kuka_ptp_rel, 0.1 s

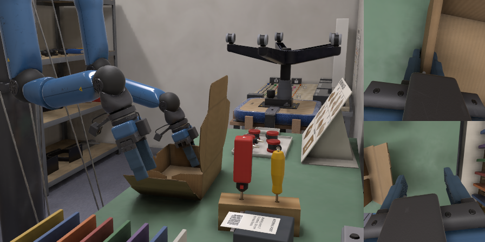R joints 20 2 101 8 -82 -27, 507 -340 152, 38 1 -93, 12 -99 4, 70. L joints -13 -1 79 -6 -54 15, 503 136 24, 43 -1 -90, -2 -100 0, 18. Torso joints 802. Base. Camera 874 -1248 486, -28 93 -22, 96 29 0

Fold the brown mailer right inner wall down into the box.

R: PTP_REL {A1 0.19, A2 -0.07, A3 -3.91, A4 0.21, A5 3.87, A6 1.14}
